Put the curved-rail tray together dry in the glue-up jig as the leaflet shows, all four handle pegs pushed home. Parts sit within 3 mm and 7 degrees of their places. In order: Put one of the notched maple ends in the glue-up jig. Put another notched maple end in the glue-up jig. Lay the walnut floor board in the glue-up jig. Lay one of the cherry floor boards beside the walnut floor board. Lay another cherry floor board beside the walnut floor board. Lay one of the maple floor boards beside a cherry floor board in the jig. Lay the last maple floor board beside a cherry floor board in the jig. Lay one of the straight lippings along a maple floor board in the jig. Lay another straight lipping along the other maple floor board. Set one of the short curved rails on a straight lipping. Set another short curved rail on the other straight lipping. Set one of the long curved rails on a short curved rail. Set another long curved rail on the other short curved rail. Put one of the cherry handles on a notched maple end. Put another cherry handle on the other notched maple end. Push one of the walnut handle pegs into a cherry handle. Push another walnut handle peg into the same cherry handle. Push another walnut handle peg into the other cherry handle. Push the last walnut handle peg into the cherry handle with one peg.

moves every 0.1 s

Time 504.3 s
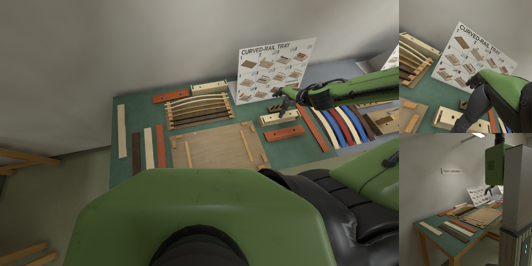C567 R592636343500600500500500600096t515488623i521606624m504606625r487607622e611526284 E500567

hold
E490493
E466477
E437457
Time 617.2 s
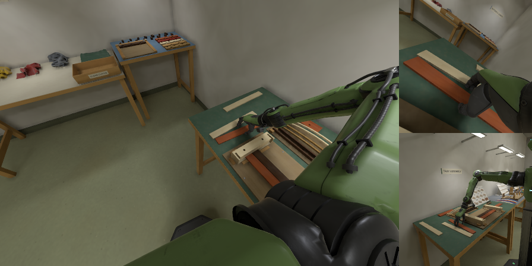C551 R562645369499600501451498587051t518532624i521598626m504598625r490540566e599541308 E477552

hold
Rt499496501
Rt499498500
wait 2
R500499500
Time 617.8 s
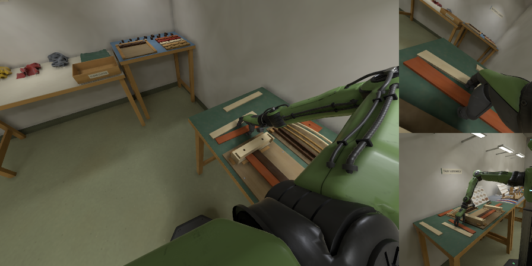C551 R562645369499600501451498587057t516526624i521598626m504598625r490540566e599541308 E477552

R500495500e500495500
R500489500e500489500
R500487499e500486500
R500490499e501491500
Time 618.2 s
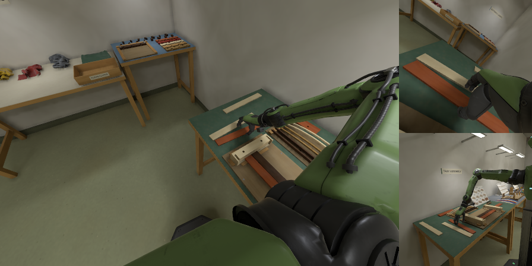C551 R562645369499600502451498587057t516526624i521598626m504598625r490540566e599542308 E477552

hold
R500500500
hold
hold
hold
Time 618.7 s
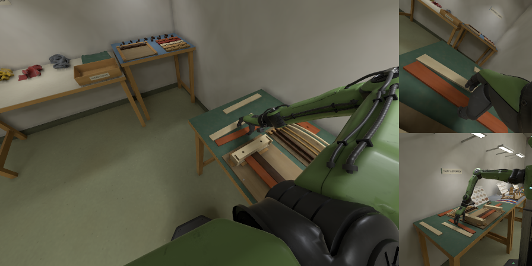C551 R562645369499600501451498587057t516526624i521598626m504598625r490540566e599541308 E477552

R500498500
R500494500e500494500
R500492500e500492500
R499494500e500494500
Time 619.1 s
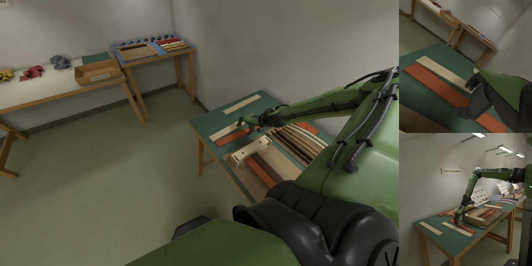C551 R562645369499600501451498587057t516526624i521598626m504598625r490540566e599541308 E477552

Re500498500
hold
R500500500
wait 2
Rt500498501i500501500m500498500
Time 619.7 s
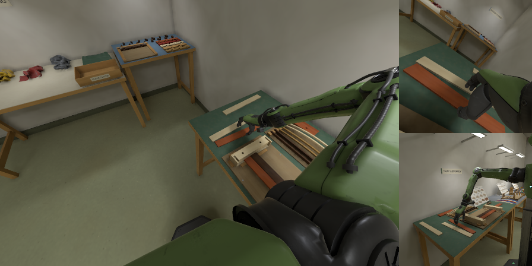C551 R562645369499600502451498587057t516526624i521598626m504598625r490540566e599541308 E477552

Rt499489502i498503499m500479496
Rt499475502i496505499m501459481
Rt499468498i495506498m502453459
Rt500474496m502470457
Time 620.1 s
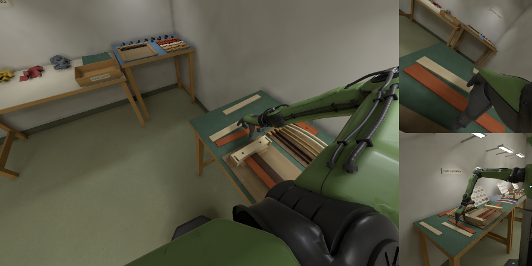C551 R562645369499600502451498587062t515502626i517604624m505555603r490540566e599541308 E477552

hold
hold
Rm500500497
Rm500500498
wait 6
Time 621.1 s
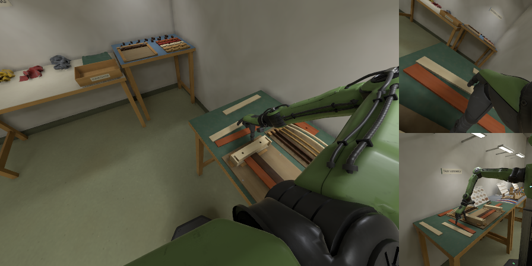C551 R562645369499600502451498587072t515488623i515605623m506544574r490540566e599541308 E477552

R498497503500502499500t500512501i500486502
R495495506499503499500t500516500i500481496
R494496507498503499500t500514498i500484493
R496497506t499511492i500487483
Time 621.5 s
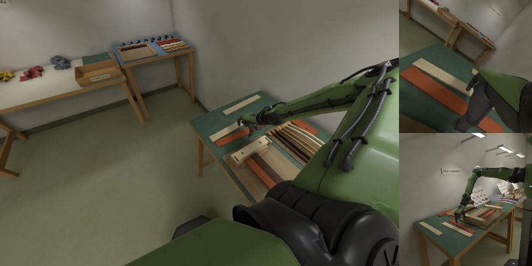C551 R560644371500600500454500589047t516503623i516586620m506544574r490540566e596538312 E477552

R498498503500501500500t500512485i499496492
Rt500509486i500497492
R500500499t500505499i501495499m500500499r500500499
Rt500500498i501498497m500500501r500500501
